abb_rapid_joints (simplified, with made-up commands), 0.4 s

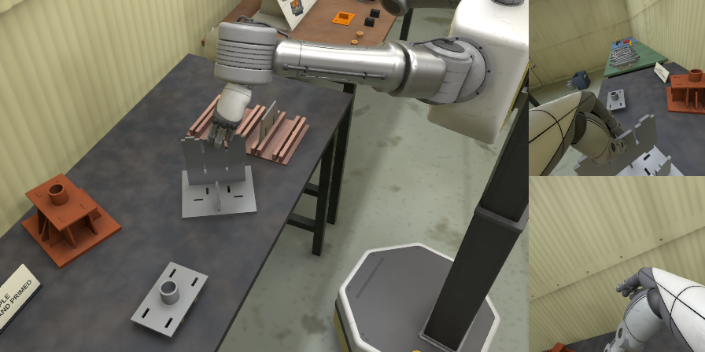R joints 55 30 -3 105 -124 77 -110, 655 -32 503, 13 88 -46, 99 -10 10, 104, tips 9 -10 133, 25 112 135, 7 113 135, -11 113 131. L joints 93 70 -106 106 -104 100 -4, 534 410 205, 26 18 -95, 46 -89 -4, 0, tips 17 -41 134, 22 -58 135, 5 -55 135, -11 -41 64. Torso joints 811. Camera -120 1122 1037, 41 -58 -71, -82 -58 0
T_ROB_R: MoveAbsJ [55.1,30.1,-3.1,104.6,-123.7,76.5,-110.3], v10, fine, tool0;
T_ROB_R: g_MoveTo 103.7;
T_ROB_R: Set_thumb [8.8,-9.9,133.1];
T_ROB_R: Set_index [24.9,112.2,134.9];
T_ROB_R: Set_middle [6.5,112.7,135.3];
T_ROB_R: Set_ring [-11.4,113.1,131.4];
T_ROB_L: MoveAbsJ [93.0,69.8,-105.9,106.2,-104.0,99.6,-3.6], v10, fine, tool0;
T_ROB_L: g_MoveTo 0.0;
T_ROB_L: Set_thumb [17.0,-40.6,133.6];
T_ROB_L: Set_index [21.8,-58.0,135.0];
T_ROB_L: Set_middle [5.5,-54.5,134.9];
T_ROB_L: Set_ring [-10.9,-41.0,63.5];
Set_torso [810.9];

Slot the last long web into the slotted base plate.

T_ROB_R: MoveAbsJ [55.0,30.1,-3.0,104.9,-123.6,76.6,-110.2], v10, fine, tool0;
T_ROB_L: MoveAbsJ [83.4,63.7,-106.3,96.7,-101.4,97.3,6.8], v300, fine, tool0;
T_ROB_L: Set_thumb [19.0,-72.7,118.6];
T_ROB_L: Set_index [21.4,-42.3,127.9];
T_ROB_L: Set_middle [5.4,-39.0,125.2];
T_ROB_L: Set_ring [-10.9,-41.6,63.1];
